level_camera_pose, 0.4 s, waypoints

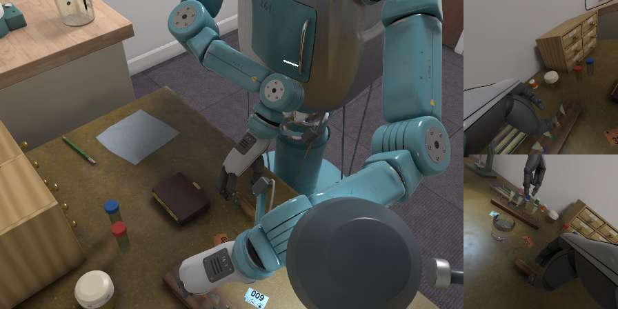R 19 674 530, 3 99 -13, -84 -4 -54, 27, tips 15 26 125, 21 67 126, 4 68 126. L -50 606 305, -11 96 27, 93 0 37, 13, tips 15 -27 125, 16 -66 125, 6 -44 74. Camera 714, -1 72 69, 100 1 0
R505668383503599487416496446027t500500500i500500500m500500500 L488651326489596527593500537013t500500500i500500500m500500500

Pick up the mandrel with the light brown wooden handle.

R505675381503599487416496446027 L487651326
